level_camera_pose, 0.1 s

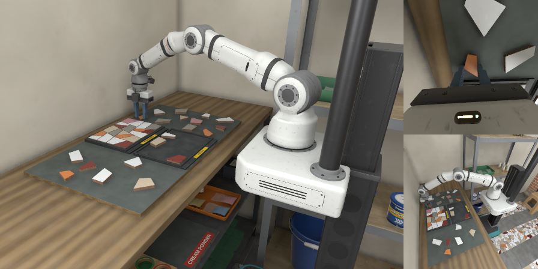R -260 542 1427, 0 100 0, 92 0 -39, 31. Base. Camera 573, 1 40 92, 100 -4 0
R435635607500600500592500461031 B500500500

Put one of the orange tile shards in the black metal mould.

R435635607500600500592500461027
